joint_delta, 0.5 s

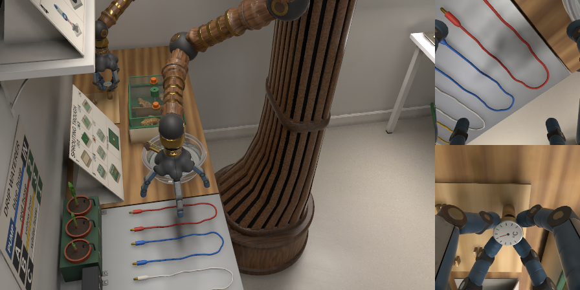R joints 50 70 -115 80 72 -63 -95, 689 -338 869, 0 0 -100, -69 72 0, 34, tips 0 -28 178, 30 1 178, -1 25 178, -24 0 177. L joints -43 56 110 117 -51 -90 10, 479 421 944, 0 0 -100, 0 -100 0, 195, tips 0 110 179, 110 0 179, 0 -110 179, -110 0 179. Torso joints 540. Base. Camera 586 1460 2138, -17 -71 -69, -98 21 2

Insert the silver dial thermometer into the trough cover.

R510516510528505483509485t500529482i457499471m501459471r539500472 B500500500
